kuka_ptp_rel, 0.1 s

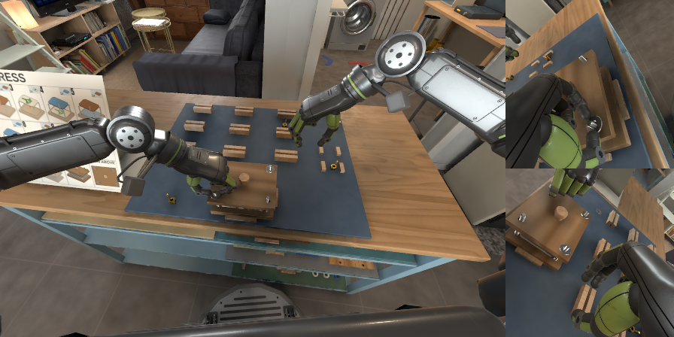R joints 84 56 -69 104 109 -74 -31, 444 -171 146, 1 0 -100, 18 98 0, 37, tips 16 21 124, 23 73 126, 6 72 125, -10 41 66, -22 39 59. L joints 84 50 -85 122 102 -55 -24, 353 64 74, -1 -6 -100, 1 100 -6, 8, tips 18 -30 107, 18 -62 109, 7 -44 64, -10 -42 58, -22 -41 52. Torso joints 318. Base. Head -4 51. Camera 98 -5 481, 63 -4 -78, -7 -100 0

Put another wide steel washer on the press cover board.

L: SET_thumb({thumb_x -0.1, thumb_y 2.0, thumb_z 1.1})
L: SET_index({index_x -0.2, index_y -3.0, index_z 1.0})
